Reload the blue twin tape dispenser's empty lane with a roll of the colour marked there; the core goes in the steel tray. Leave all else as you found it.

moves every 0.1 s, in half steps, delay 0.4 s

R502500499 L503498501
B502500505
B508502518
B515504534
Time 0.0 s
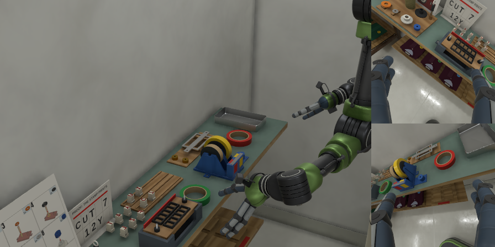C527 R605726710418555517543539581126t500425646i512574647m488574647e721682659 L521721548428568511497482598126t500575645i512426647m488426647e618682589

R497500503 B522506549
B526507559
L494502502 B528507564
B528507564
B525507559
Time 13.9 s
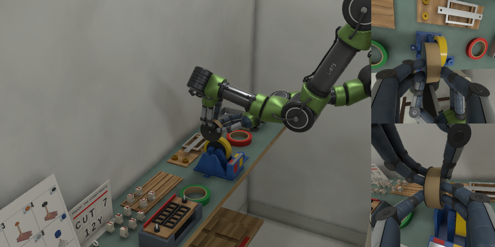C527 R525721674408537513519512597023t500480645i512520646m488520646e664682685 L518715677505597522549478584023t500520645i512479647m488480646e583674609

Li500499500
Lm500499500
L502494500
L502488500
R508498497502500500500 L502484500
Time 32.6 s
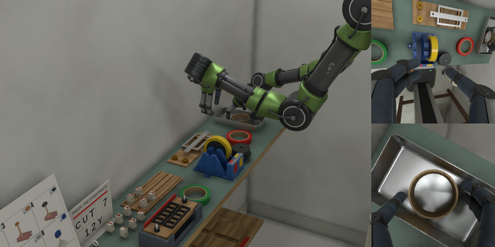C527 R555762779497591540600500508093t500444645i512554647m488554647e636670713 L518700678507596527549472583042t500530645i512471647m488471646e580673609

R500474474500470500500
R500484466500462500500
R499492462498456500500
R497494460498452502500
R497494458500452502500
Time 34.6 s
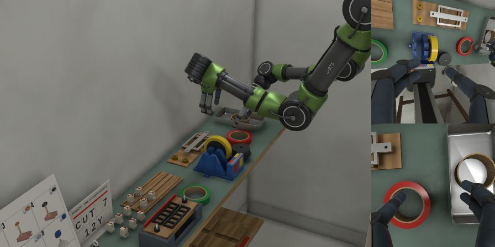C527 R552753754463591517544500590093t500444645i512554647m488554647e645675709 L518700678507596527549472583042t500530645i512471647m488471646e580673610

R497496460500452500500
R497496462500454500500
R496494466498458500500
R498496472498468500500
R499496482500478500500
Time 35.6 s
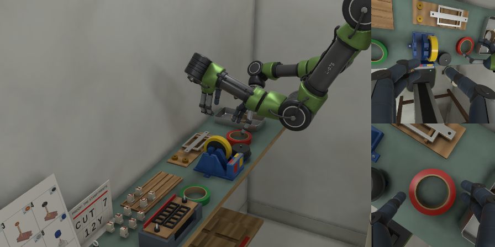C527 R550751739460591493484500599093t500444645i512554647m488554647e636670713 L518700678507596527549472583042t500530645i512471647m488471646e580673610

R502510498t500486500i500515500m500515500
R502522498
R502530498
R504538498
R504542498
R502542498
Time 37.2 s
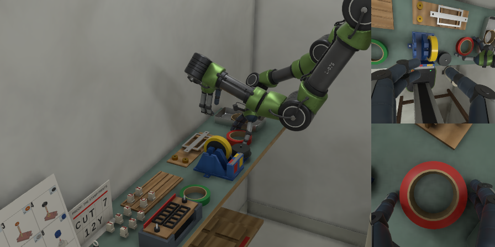C527 R550764738460591492482500598123t500430645i512570647m488570647e627663719 L518700678507596527549472583042t500530645i512471647m488471646e580673609

Rt500505500i500495500m500495500
hold
Rt500505500i500496500m500495500
Rt500505500i500496500m500495500
Rt500505500i500496500m500495500
Rt500505500i500496500m500495500
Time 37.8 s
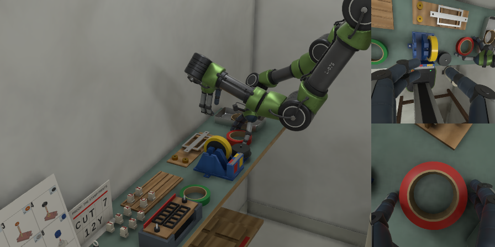C527 R550764738460591492482500598122t500430645i512569647m488569647e627663719 L518700678508596527549472583042t500530645i512471647m488471646e580673609

Rt500505500i500496500m500495500
Rt500501500i500496500m500494500
Rt500503501i500499500m500497501
Rt500510501i500494501m500492502
Rt500518501i500489501m500488502
Rt500519501i500486502m500485502
R504494498t500519501i500485502m500483502
R504488498
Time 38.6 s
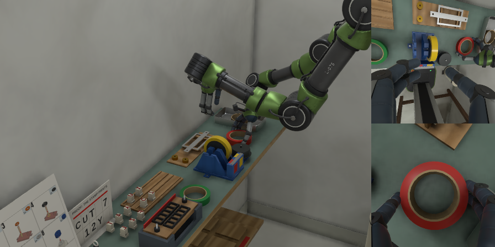C527 R550764738460591493482500598103t500439645i512560647m488560646e627663719 L518700678508596527549472583042t500530645i512471647m488471646e580673609

R501472492500496500500
R501450484500490500500i500485501
R501436462500480500500
R498430440500470500500
R496434416500460500500
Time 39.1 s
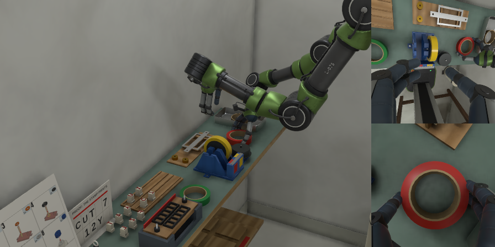C527 R550764738460591493482500598100t500442646i512560647m488560647e628664718 L518700678508596527549472583042t500530645i512471647m488471646e580673609

R493444400500454500500
R492454390500452500500
R492462384500452500500
R494478388500456500500
R495496398500462500500
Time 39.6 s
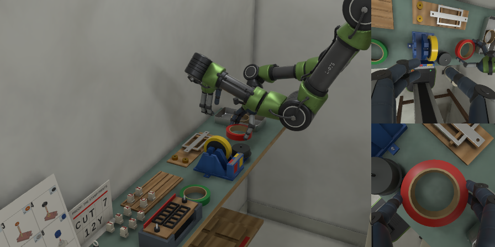C527 R549753730462591487467500595100t500442646i512559647m488559647e633670711 L518700677508596527549473583042t500530645i512471647m488471646e580673609

R496510420498470500500
R498518448498480500500
R500516474498488500500
hold
hold
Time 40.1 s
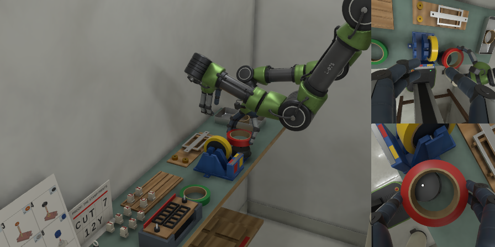C527 R548747706468592475438499578100t500442646i512559647m488559647e633671703 L518700677508596527549472583042t500530645i512471647m488471646e580673610

hold
hold
R504500498502500498500
R504502498
R504504498504500498500
R506506498506500498500
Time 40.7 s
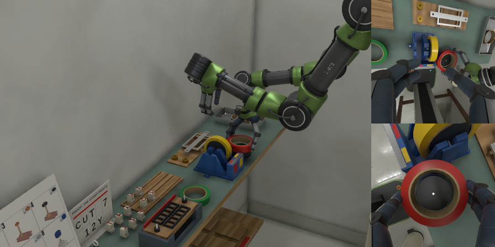C527 R548749701470591472432500573100t500442646i512559647m488559647e630670701 L518700677508596527549472583042t500530645i512471647m488471646e580673610

R506508498506500498500
R506510498504500498500m500486501
R504512500
R502512500
R502512500
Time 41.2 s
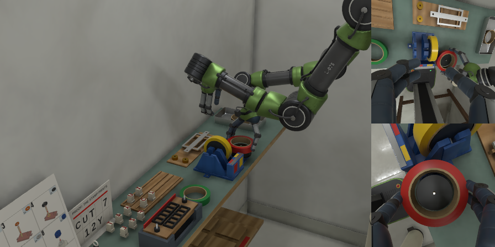C527 R548751700472592474432500573100t500442646i512559647m488559647e629670701 L518700677508596527549472583042t500530645i512471647m488471646e580673609

R502512500
R502510500
R504512500
R504512500
R504512500
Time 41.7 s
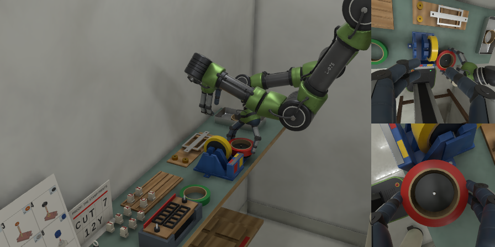C527 R548753700473593475432499573100t500442646i512559647m488559647e628669701 L518700677507596527549472583042t500530645i512471647m488471646e580673610

R502510500
R502508500
hold
hold
hold
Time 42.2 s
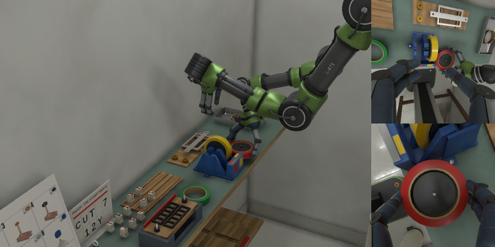C527 R549756700473593475432499573100t500442646i512559647m488559647e627669702 L518700677507596527549472583042t500530645i512471647m488471646e580673610

hold
R502502498t500509501i500492501m500493501
Rt500499500i500499500m500499500
Rt500498500i500501500m500501500
Rt500498500i500503500m500503500
Rt500497500i500504500m500504500
Rt500492500i500507500m500507500
Rt500493500i500503500m500504500
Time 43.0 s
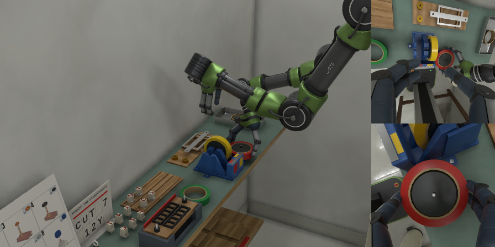C527 R548757701473593475432499573101t500441645i512560647m488560647e626668702 L518700677507596527549472583042t500530645i512471647m488471646e580673610

Ri500501500
hold
hold
R502494500
R502486500
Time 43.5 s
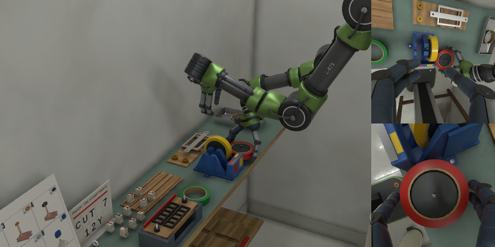C527 R548758700473593475432499573116t500433645i512567647m488567647e626668702 L518700677508596527549472583042t500530645i512471647m488471646e580673610

R502472500
R504454500
R504446500
R504448500
R502462500
R502478500
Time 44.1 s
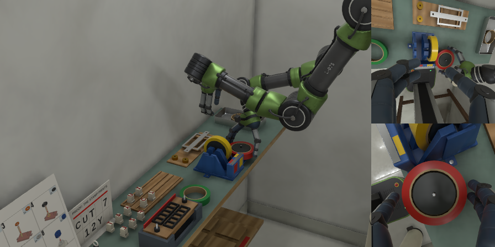C527 R548755700473593476432499573117t500432645i512566647m488567647e627669702 L518700677508596527549472583042t500530645i512471647m488471646e580673609

hold
hold
hold
R508498495504500504500t500505500i500496500m500496500
R512500493511500507500t500513500i500488500m500488500
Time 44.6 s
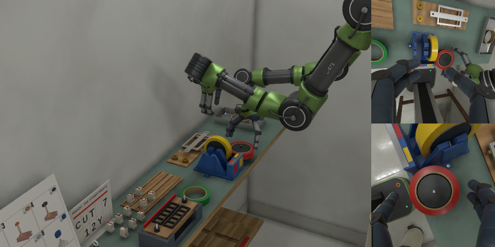C527 R548747701472593476432499573117t500432645i512566647m488567647e631671700 L518700677508596527549472583042t500530645i512471647m488471646e580673610

R521500486521500515500i500488500m500488500
R529502482530498520500t500512500i500488500m500488500
R534502477536498525500t500512500i500488500m500488500
R538502475538498527500t500512500i500488500m500488500
R538502475540498529500t500512500i500488500m500488500
R538502475540498529500t500512500i500488500m500488500
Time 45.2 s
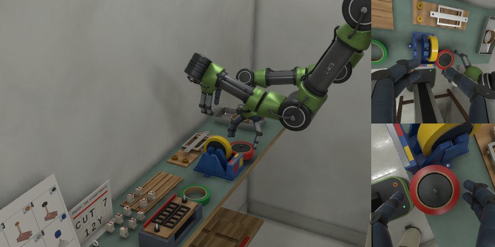C527 R550747700469593480432493573097t500443645i512557647m488557647e635673698 L518700677508596527549472583042t500530645i512471647m488471646e580673610

R538502475540498531500t500512500i500488500m500488500
R538504475540498531500t500512500i500488500m500488500
R538506477542498531500t500502500i500499500m500499500
R536510477542498529500t500507498i500495499m500495499
R534516477540500529500t500501500i500499500m500498500
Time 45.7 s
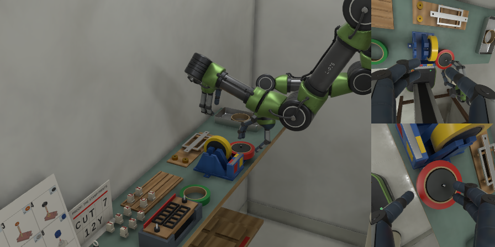C527 R556748696452588504435462566062t500460646i512539647m488540647e656681689 L518700677508596528549472583042t500530645i512471647m488471646e580673610

R531522480540500529500t500507499i500494499m500494499
R529528480540498529500t500501501i500498500m500498500
R527530480540498529500t500503500i500497500m500497500
R523530482540498529500t500509498i500493499m500493499
R515528487536496527500t500502500i500499500m500499500
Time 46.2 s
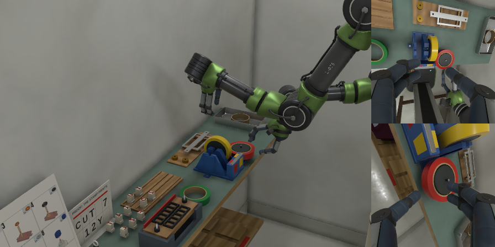C527 R563750692435571526446432550042t500471645i512530646m488530646e675683686 L518700677508596527549472583042t500530645i512471647m488471646e580673610

R498528498530496524500t500497501m500500501
R479524510523496518500i500502501m500502501
R461518521517498513500
R452512528
R452506528
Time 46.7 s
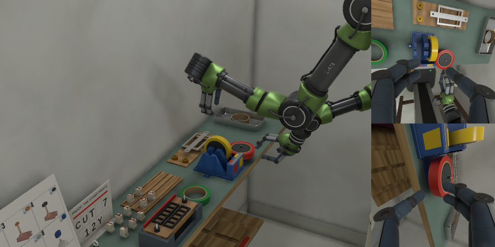C527 R567755689424549542460413530029t500478644i512524646m488524646e683682688 L518700677508596527549472583042t500530645i512471647m488471646e580673610

R460502525
R473500518
R483498511
hold
hold
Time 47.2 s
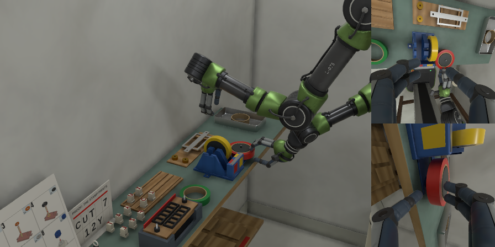C527 R560759693418534546470406517036t500473646i512526647m488526647e675683686 L518700677508596527549472583042t500530645i512471647m488471646e580673610

R500500500
hold
hold
hold
Rt500505500i500495500m500495500
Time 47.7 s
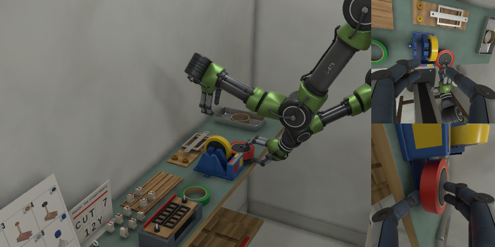C527 R556759695418535546470406517036t500473646i512526647m488526647e672683685 L518700677508596527549472583042t500530645i512471647m488471646e580673610

hold
Rt500505500i500495500m500495500
Rt500505500i500495500m500495500
Rt500501500i500495500m500495500
Rt500504499i500497499m500497499
Rt500510496i500493497m500493497
Rt500516494i500489496m500489496
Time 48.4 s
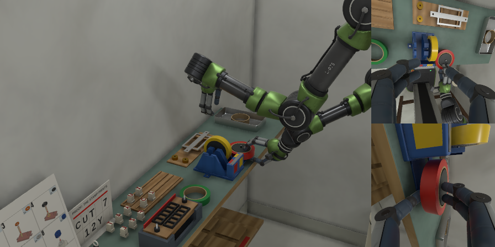C527 R556759695418535546470406517027t500478646i512521647m488521647e671683685 L518700677508596527549472583042t500530645i512471647m488471646e580673610

R502496500t500517494i500488496m500488496
R502490500t500516494i500487496
R502480500m500487496
R502466500496502502500
R504446498490504505500t500514495
R504428496481506509500
R502418494473510514500
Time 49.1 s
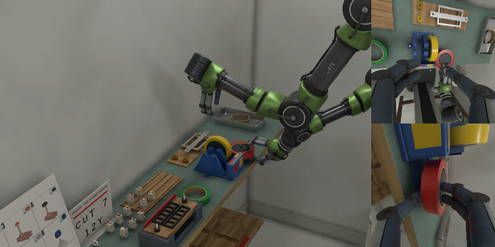C527 R556758695418534546470406517023t500480645i512520647m488520646e672683685 L518700677508596527549472583042t500530645i512471647m488471646e580673610

R495418492465512519500
R493424488461514519500
R491430487457514521500
R491434485457514521500
R491436485457514521500
